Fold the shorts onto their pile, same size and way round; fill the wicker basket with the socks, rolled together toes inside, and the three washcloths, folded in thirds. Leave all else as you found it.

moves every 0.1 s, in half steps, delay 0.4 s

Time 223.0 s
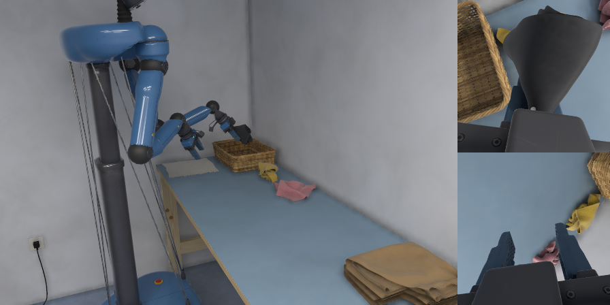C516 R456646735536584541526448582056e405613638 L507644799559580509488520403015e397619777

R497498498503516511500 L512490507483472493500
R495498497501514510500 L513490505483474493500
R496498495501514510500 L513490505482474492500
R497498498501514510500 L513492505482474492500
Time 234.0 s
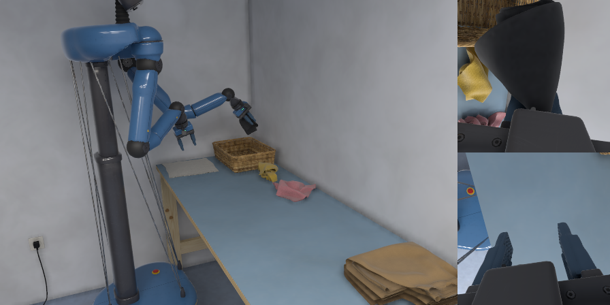C516 R439642759514592536590473533059e394616672 L529629832560576525570435529014e417605806

B501508500
B501507499
B501506499
B501505500
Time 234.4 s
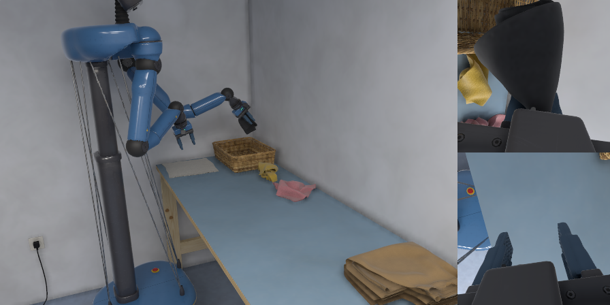C516 R438642763514592536591473533059e393616677 L527629836560576525571435529014e416605810

B500503500
B500502500
hold
B501505500
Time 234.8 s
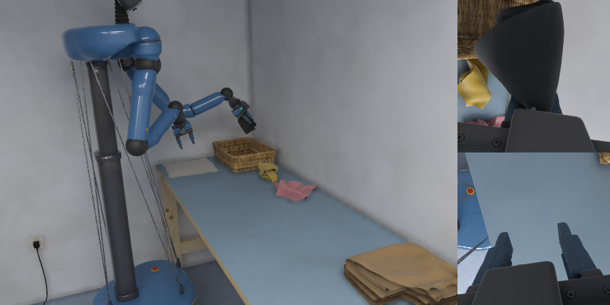C516 R437642766514592536591473533059e392616680 L527629839560576524571435529014e415605813

B502515499
B503530497
B504542496
B506551496
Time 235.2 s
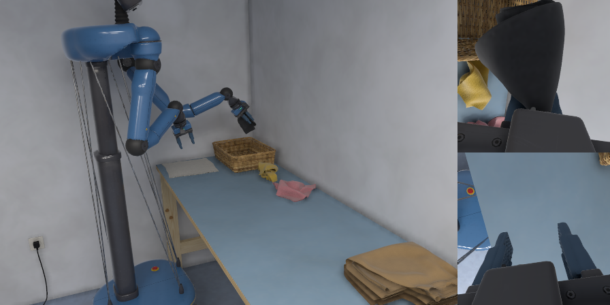C516 R437642767514592536591473533059e391616681 L526629840560576524571435529014e415605814

B506554497
B506551497
B505542497
B504531497
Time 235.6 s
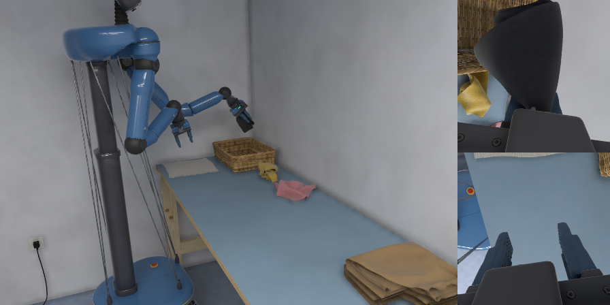C516 R433642778514592537591473532059e387616691 L523629850560576524571435528014e412605824

B502517498
hold
hold
hold
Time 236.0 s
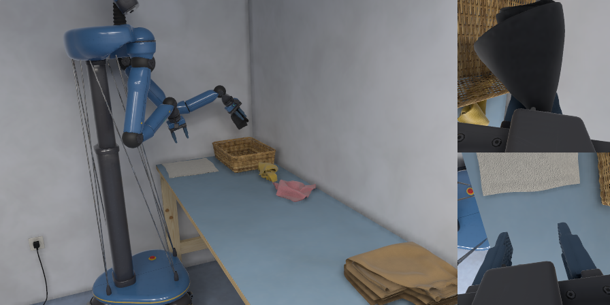C516 R425642801515592535591473531059e380616712 L516629872560576523571435528014e405605845

hold
hold
hold
B500500500
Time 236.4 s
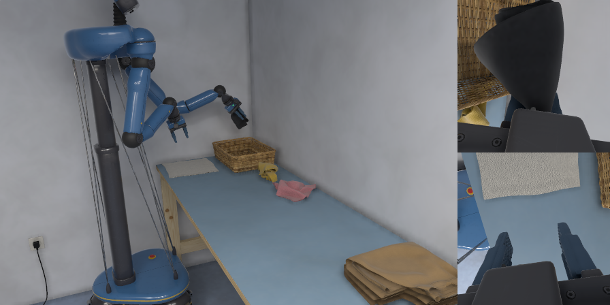C516 R425642801515592536591473531059e378616716 L516629872560576523571435528014e404605849

hold
hold
hold
hold
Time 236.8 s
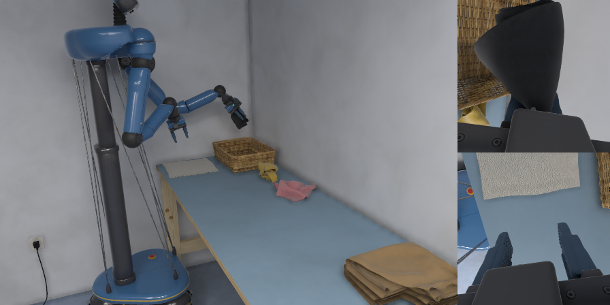C516 R425642802515592536591473531059e378616716 L516629873560576523571435528014e404605849

hold
hold
hold
hold
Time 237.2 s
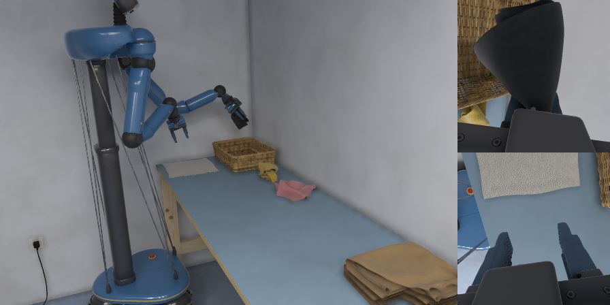C516 R425642801515592536591473531059e378616716 L516629871560576523571435527014e404605849

hold
hold
R500504500 L500504500
R499514502e500514500 L500514500e500514500
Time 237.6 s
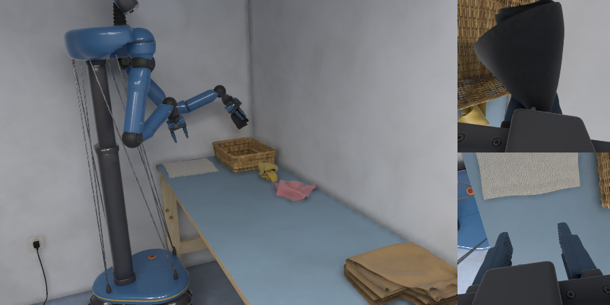C516 R425642801515592536591473531059e378616716 L516629872560576523571435528014e404605849

R499528502e500530500 L499528502e500530500
R500538500e500540500 L500538500e500540500
R501546498e499540497 L500546500e498542499
R501550498e498540496 L501548498e498542499
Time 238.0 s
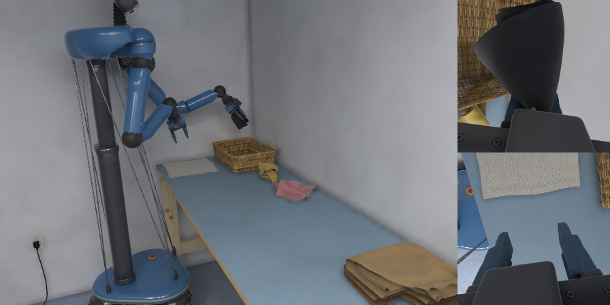C516 R425643801515592536591473531059e378616716 L516630872560576523571435528014e404605849

R500544500e498540499 L498544499e498542499
R498538499e500540500 L498538499e500540500
R498538499e500540500 L499538502e500540500
R500540500e500540500 L500540500e500540500
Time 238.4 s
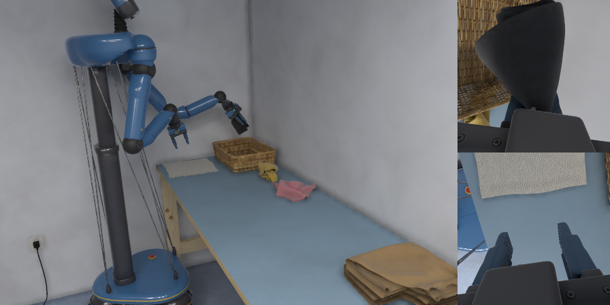C516 R425652801515592536591473531059e378624716 L516639872560576523571435528014e404612849

R500542500e500540500 L500540500e500540500
R500538500e502540501 L500538500e500540500
R500538500e502540501 L500536500e500540500
R500538500e502540501 L500536500e500540500
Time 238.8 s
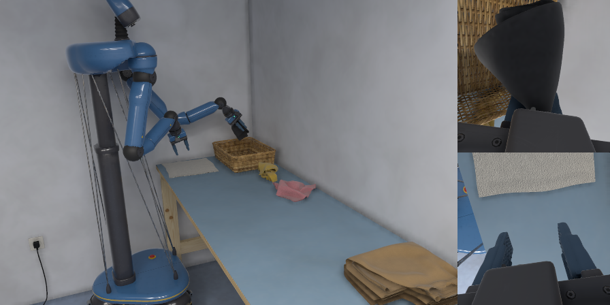C516 R425661801515592536591473531059e378633715 L516648872560576523571435528014e404621849

R498540499e500540500 L500540500e500540500
R498540499e500540500 L500540500e500540500
R500540500e500542500 L500540500e500542500
R500540500e502542501 L498538499e500542500
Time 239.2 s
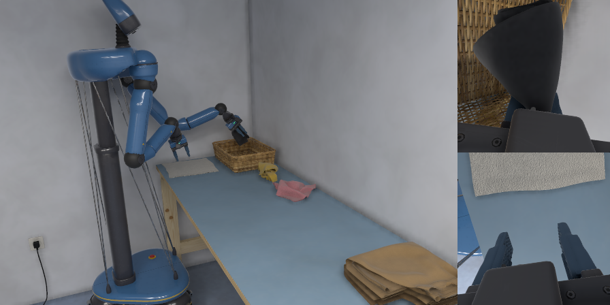C516 R425670801515592536591473531059e378642715 L516657872560576523571435528014e404630849

R500534500e502542504 L498534499e500540500
R500524500e504540505 L500526500e503536499
R499512502e502524504 L500512500e502520501
hold
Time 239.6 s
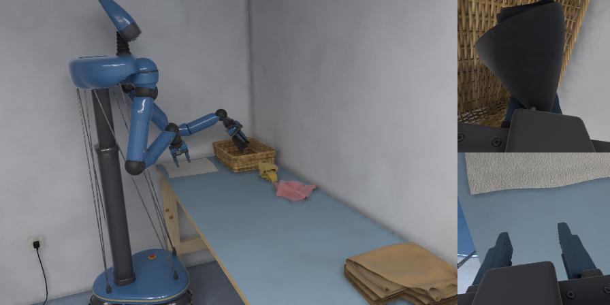C516 R425679801515592536591473531059e378651715 L516666872560576523571435528014e404639849

R500500500
hold
hold
hold
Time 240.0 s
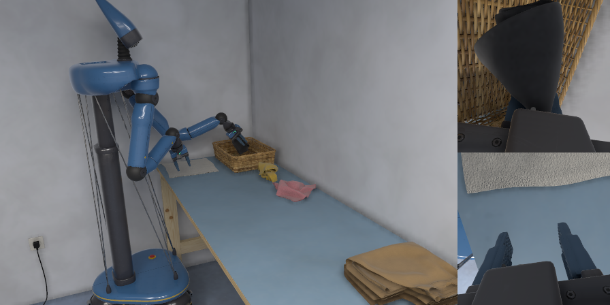C516 R425684801515592536591473531059e378658716 L516671872560576523571435528014e404646849

hold
L513504505501500498500
L526508511501500494500
L534508513502498492500
L539510516503498490500
